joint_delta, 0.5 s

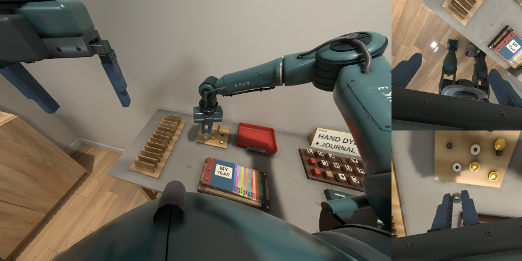R joints 103 23 -122 87 -76 64 61, 502 -114 100, 1 0 -100, -6 -100 0, 16. L joints 139 42 -100 113 -47 97 -109, 321 145 400, 0 0 -100, 0 -100 0, 110. Torso joints 399. Base. Head -8 47. Camera 108 -11 527, 68 -10 -73, -14 -99 0

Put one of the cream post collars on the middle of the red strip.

R586545480784445468724494 L500500500501499499500500 B500500500
